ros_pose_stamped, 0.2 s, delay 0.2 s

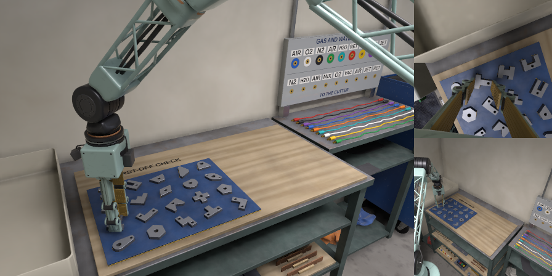R 587 -718 908, 0 0 -100, -54 -84 0, 51. Base. Camera 714 -21 1485, -45 -77 -45, -86 51 0
pose: {position: {x: 0.5868, y: -0.7177, z: 0.9077}, orientation: {x: 0.959, y: -0.283, z: 0.000, w: 0.001}}
gripper: {position: 0.0509}
base: {forward: 0.0000, left: 0.0000, turn_left: 0.000}

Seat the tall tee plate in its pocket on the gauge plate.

pose: {position: {x: 0.5868, y: -0.7176, z: 0.9040}, orientation: {x: 0.959, y: -0.283, z: 0.000, w: 0.001}}
gripper: {position: 0.0663}
base: {forward: -0.0001, left: 0.0000, turn_left: 0.000}
